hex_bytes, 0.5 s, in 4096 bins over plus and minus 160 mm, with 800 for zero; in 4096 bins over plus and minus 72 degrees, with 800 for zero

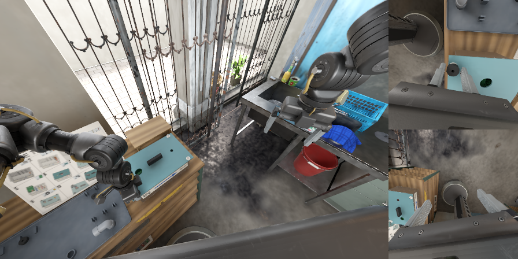R 300 337 278, 0 100 0, 89 0 -45, 110. L -247 609 181, 0 100 1, -51 -1 86, 37. Base. Camera 768, 0 74 67, 100 0 0

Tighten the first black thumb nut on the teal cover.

8008008008008008000007FF8027F98007FF752FFF800800800
